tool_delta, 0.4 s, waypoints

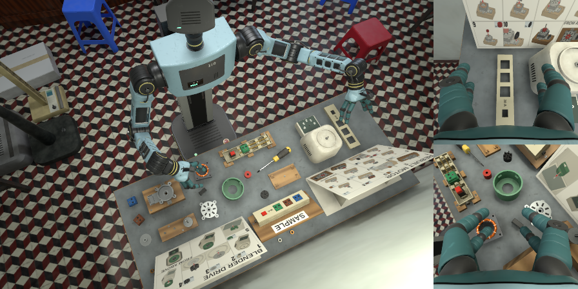R -87 1106 253, 66 75 -9, -14 0 -99, 52, tips 19 -34 131, 19 34 131, -19 34 131, -19 -34 131. L 631 1086 541, 26 74 -62, -92 0 -39, 112, tips 19 66 131, 19 -66 131, -19 -66 131, -19 66 131. Base. Camera 2043, -1 94 34, 100 1 0

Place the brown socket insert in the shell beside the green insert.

R410609414480501523501t500500500i500500500m500500500r500500500 L500500500i500500500m500500500r500500500 B500500500
